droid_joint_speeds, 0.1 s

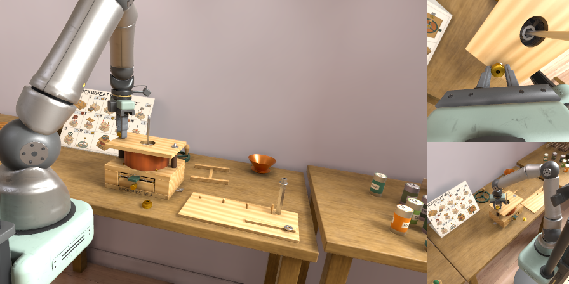R joints 40 25 52 115 -26 52 -112, 481 21 180, 0 0 -100, -67 -74 0, 30. Torso joints 517. Base. Camera -475 -470 499, 94 16 -30, 20 -98 10

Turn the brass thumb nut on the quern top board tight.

[-0.39, -0.15, -0.50, -0.02, 0.31, -0.08, 1.78, 0.81, 0.000, 0.000, 0.000, 0.00]
